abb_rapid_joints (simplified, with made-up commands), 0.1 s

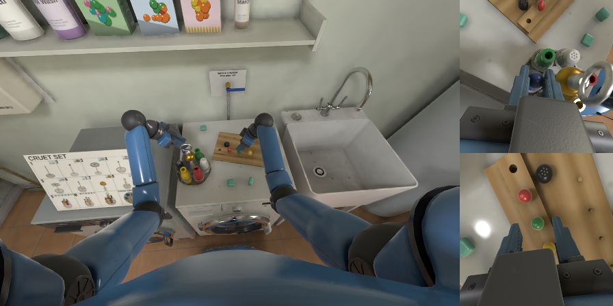R joints -3 27 78 20 -91 -55, 636 -110 96, 20 35 -91, 87 -49 0, 47. L joints 8 25 99 38 -112 -62, 582 161 208, 17 -55 -82, -95 -30 1, 23. Torso joints 749. Base. Camera 101 -5 813, 56 -5 -83, -8 -100 0
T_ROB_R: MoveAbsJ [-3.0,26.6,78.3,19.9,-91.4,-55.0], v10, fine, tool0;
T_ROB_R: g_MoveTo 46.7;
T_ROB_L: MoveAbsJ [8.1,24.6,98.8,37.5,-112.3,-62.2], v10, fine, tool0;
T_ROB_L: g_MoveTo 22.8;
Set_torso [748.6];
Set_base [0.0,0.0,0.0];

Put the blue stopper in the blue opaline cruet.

T_ROB_L: MoveAbsJ [9.1,23.7,98.1,38.6,-111.7,-65.1], v80, fine, tool0;
T_ROB_L: g_MoveTo 0.0;
Set_base [-0.1,0.0,0.0];
